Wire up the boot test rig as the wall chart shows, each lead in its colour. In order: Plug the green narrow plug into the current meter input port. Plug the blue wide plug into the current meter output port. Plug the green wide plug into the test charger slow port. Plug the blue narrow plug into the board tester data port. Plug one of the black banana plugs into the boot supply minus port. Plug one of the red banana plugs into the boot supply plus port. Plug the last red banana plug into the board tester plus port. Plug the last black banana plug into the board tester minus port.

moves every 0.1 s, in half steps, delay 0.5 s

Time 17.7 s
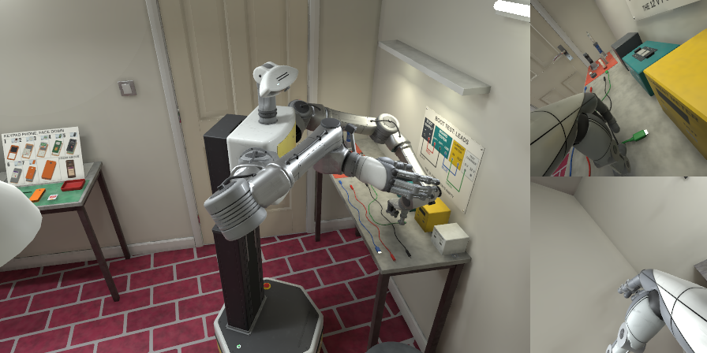C532 R586625444598520509511488401104t509490633i525612635m507613635r489613631e475615405 L631767572501600503520503402011t517468622i518430624m507453580r489456571e615674614

L502522503
hold
Lt500499500i500501500
L499510503500500500500t501496501i501504501
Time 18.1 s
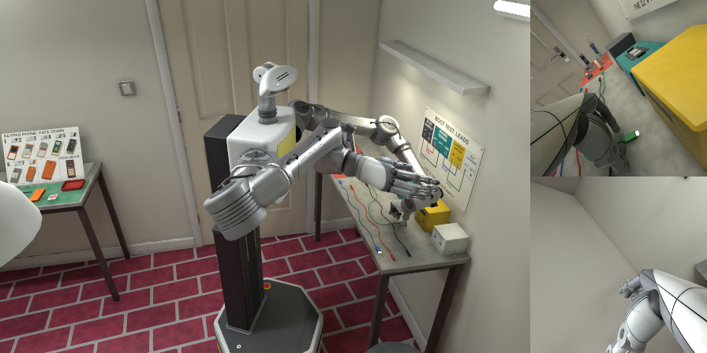C532 R586625444598520508511488401104t509490633i525612635m507613635r489613631e475615405 L635771573501600504517503402011t517468622i518430624m507453580r489456571e614676613

hold
hold
L499510503t500496500i500505500
Lt501496500i500505500
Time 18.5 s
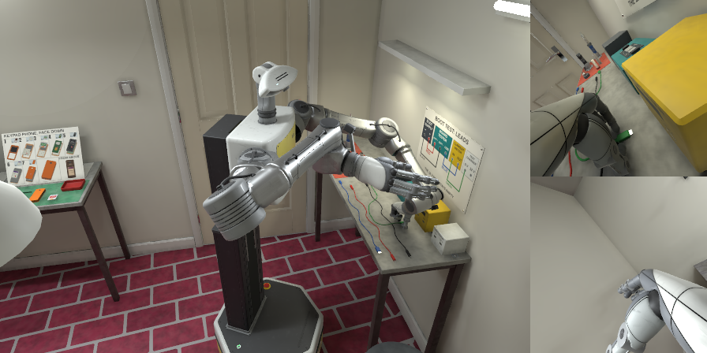C532 R585625444598519509511488401104t509490633i525612635m507613635r489613631e475615405 L636774574501600504517504401010t517468622i518430623m507453580r489456571e614678611

Lt501496500
Lt501496500
Lt501496500
Li501505500
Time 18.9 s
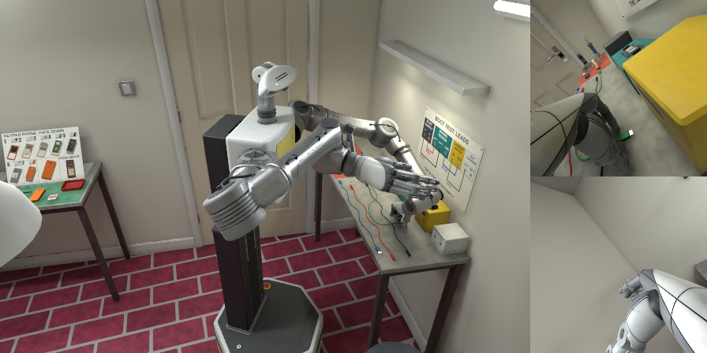C532 R586625444598519509511488401104t509490633i525612635m507613635r489613631e476615405 L636773574501600504517504402007t517465622i518431624m507453580r489456571e614678611

Lt501496501
Lt500501500i500500501
Lt500498499i500503499m500500499
Lt500497499i500505499m500500496r500500497
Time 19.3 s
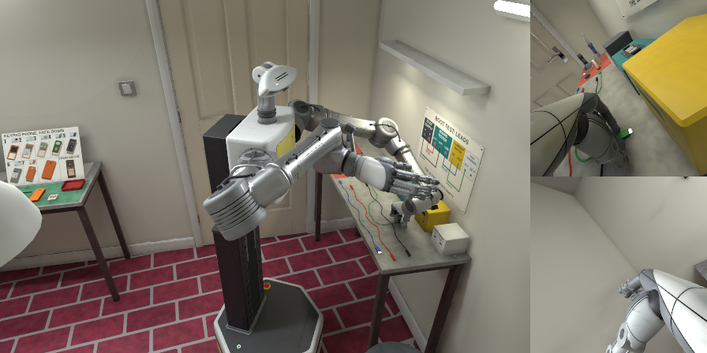C532 R586625444598519509511488401104t509490633i525612635m507613635r489613631e476615405 L636774574501600505517504402002t518461622i518432623m507453580r489456571e614678611

Lt500497499
Lm500500497r500500497
Lm500500497r500500497
Lm500500497r500500497
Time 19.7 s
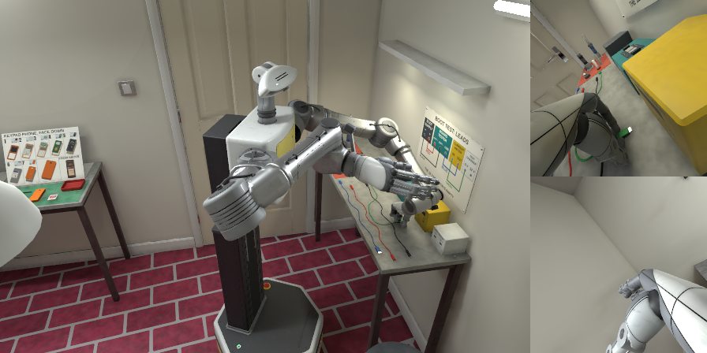C532 R586625444598519509511488401104t509490633i525612635m507613635r489613631e476615405 L636774574501600505517504402000t518459622i518432623m507453580r489456571e614678611

hold
Lt500496499i501506499m500500497r500499497
Lt501489496i502512495
Lt502482492i504519491m500500497
Lt502482492m500499498r500499498
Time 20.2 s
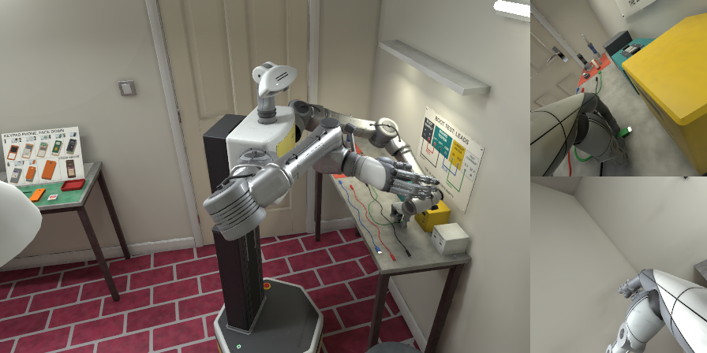C532 R586625444598519509511488401104t509490633i525612635m507613635r489613631e475615405 L636774574501600505517504402000t518458621i518432623m507452575r489456567e614678611

Lt501483493m500499498
Lt501484493m500499498r500499498
Lt502484493
Lt502484493
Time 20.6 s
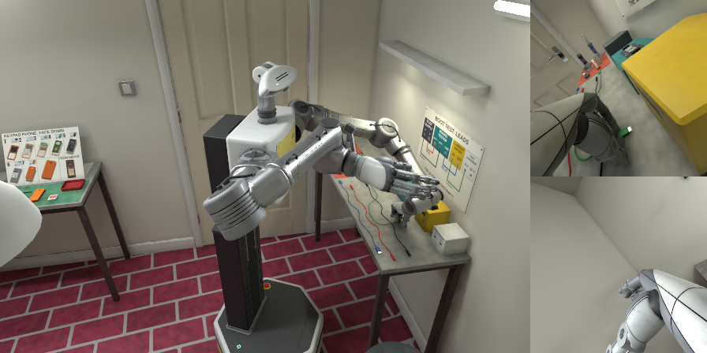C532 R586625444598519509511488401104t509490633i525612635m507613635r489613631e475615405 L636774574501600504517504402000t519457621i519434622m507452571r489455563e614678611

Lt502484493r500499499
Lt502484493
L499502503t502484493
L499500503
L499498503
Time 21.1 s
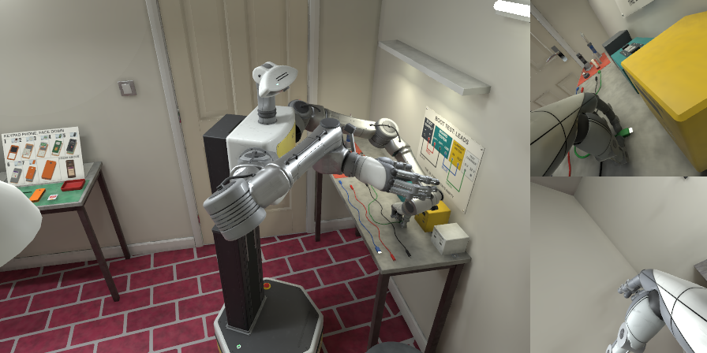C532 R586625444598519509511488401104t509490633i525612635m507613635r489613631e475615405 L636774574501600504517504402000t519456620i522434622m507451568r489453561e614678611

L499494503
L499492503
L497490502
L497488502
L498486501
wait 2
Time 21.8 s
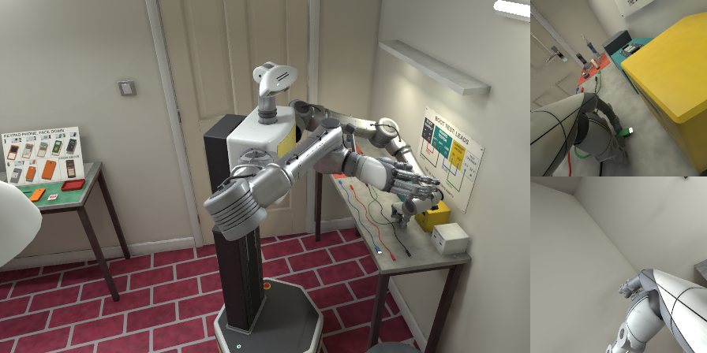C532 R586625444598520509511488401104t509490633i525612635m507613635r489613631e475615405 L636774574501600504517504401000t519456620i523434622m507451568r489453560e614678611

hold
L500490500502494499500
L503480498505488497500t504483493i499518491
L510472494508482493500
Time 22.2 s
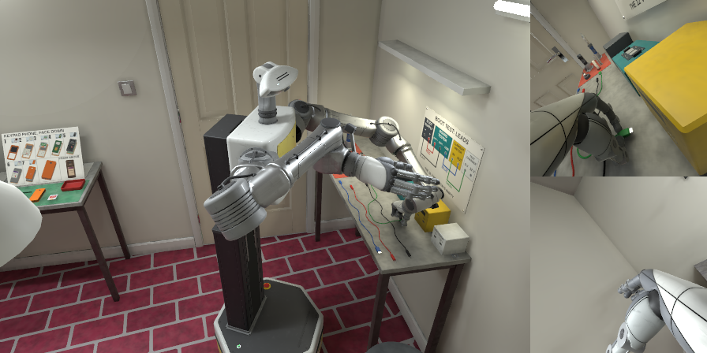C532 R586625444598520509511488401104t509490633i525612635m507613635r489613631e475615405 L636772574501600504517504401000t519456620i523434622m507451568r489453560e614676612

L515468494508478493500
L521476497507484496500
L525490504
hold
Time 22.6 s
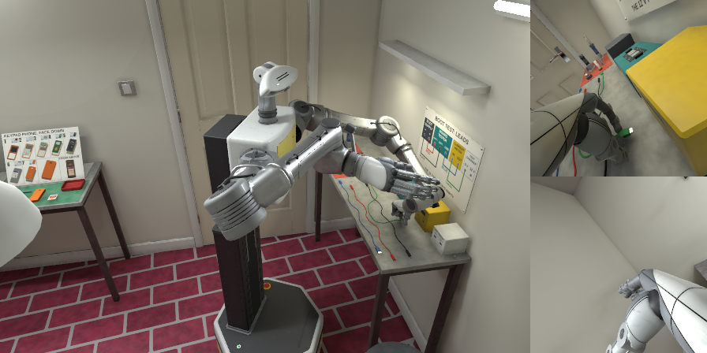C532 R586625444598520509511488401104t509490633i525612635m507613635r489613631e475615405 L636770574501600505520505402000t519456620i522434622m507451568r489453560e614676612

L505498504499500498500
hold
hold
L498498501500504500500
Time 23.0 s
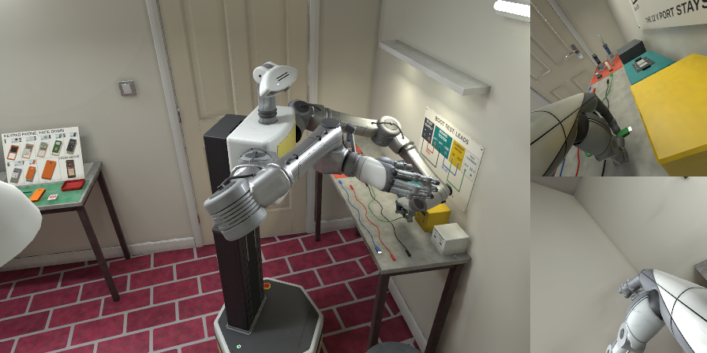C532 R586625444598520508511488401104t509490633i525612635m507613635r489613631e475615405 L640765573504599510531509405000t519457621i518434622m507451568r489453560e615675608

L498500501500510500500
L501500502499518498500
L501498502499522498500
L499498503499520498500
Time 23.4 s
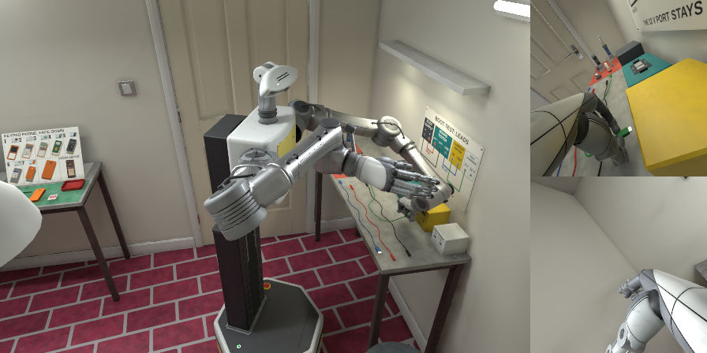C532 R586625444598520509511488401104t509490633i525612635m507613635r489613631e475615405 L641765573504599510532508405000t519457621i519434622m507451568r489453560e615674608

L499498503502514499500
L499498503502508499500
hold
hold
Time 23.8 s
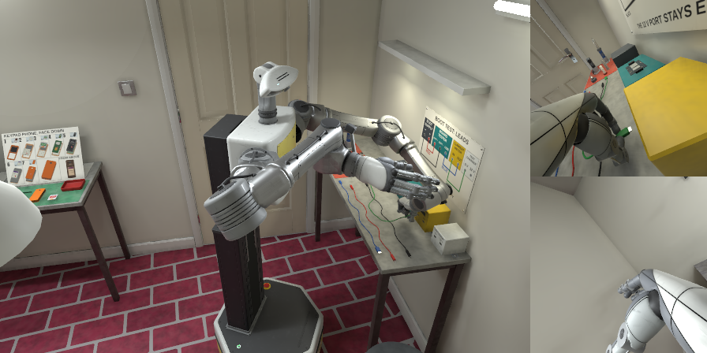C532 R586625444598520509511488401104t509490633i525612635m507613635r489613631e475615405 L642765573506599510523508403000t519457621i519434622m507451568r489453560e615674608

hold
L503498505
L508498507
L515498506
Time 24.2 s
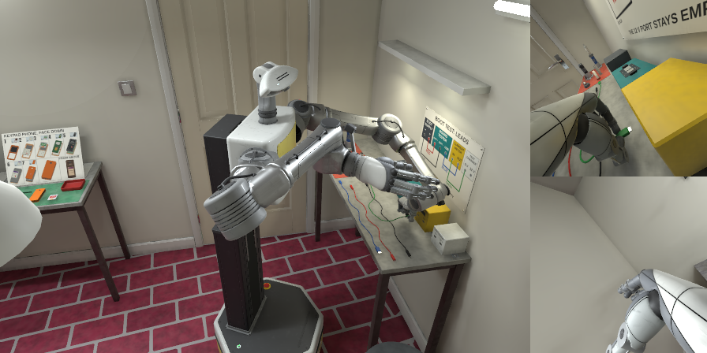C532 R586625444598520509511488401104t509490633i525612635m507613635r489613631e475615405 L642765573507599510514509401000t519456621i519434622m507451568r489453560e615672608

L515498503
L513498502
L509498504
L509498504
L509498504
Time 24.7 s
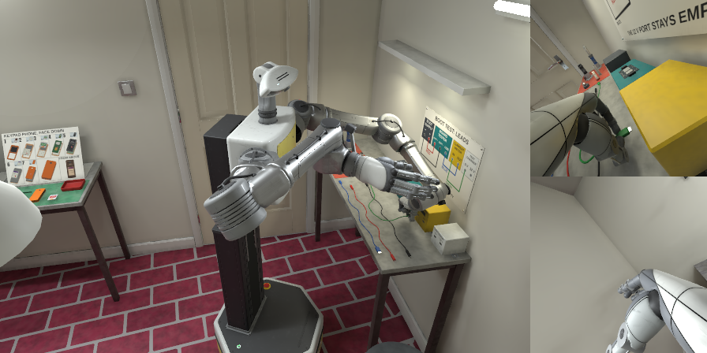C532 R586625444598520509511488401104t509490633i525612635m507613635r489613631e475615405 L643765574507599510514509401000t519456621i519434622m507451568r489453560e615672608

L508500502
L508500502
L511500503
L515500506
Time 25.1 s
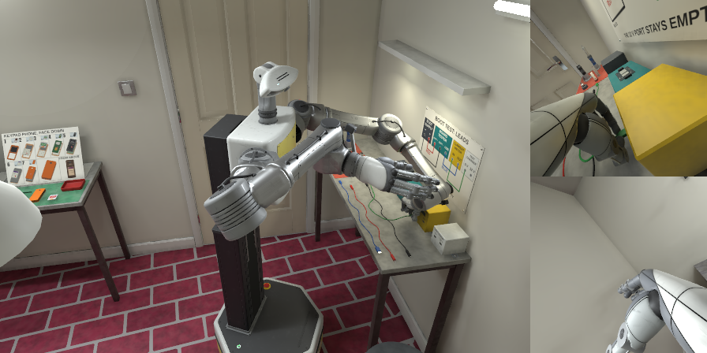C532 R586625444598520509511488401104t509490633i525612635m507613635r489613631e475615405 L646765574507599510514509401000t519456621i519434622m507451568r489453560e615672608

hold
L511500507
L510502506
hold
